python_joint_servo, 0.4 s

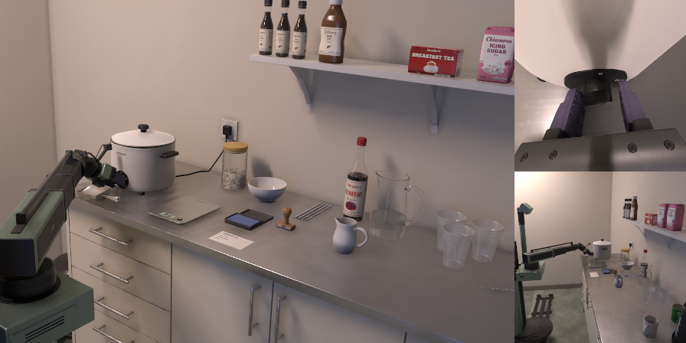R joints -41 141 141 -49 -60 -136, 710 419 51, 80 -17 -57, 2 -95 32, 45. Torso joints 595. Base. Camera -625 -1102 737, 79 53 -30, 57 -82 5
arm.servo_j([-0.721, 0.141, 0.141, -0.858, -1.055, -2.369])
arm.gripper.move(0.045)
torso.move(0.595)
base.move(0.000, 0.000, 0.000)

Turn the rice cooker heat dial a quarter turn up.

arm.servo_j([-0.723, 0.142, 0.142, -0.865, -1.063, -2.371])
arm.gripper.move(0.027)
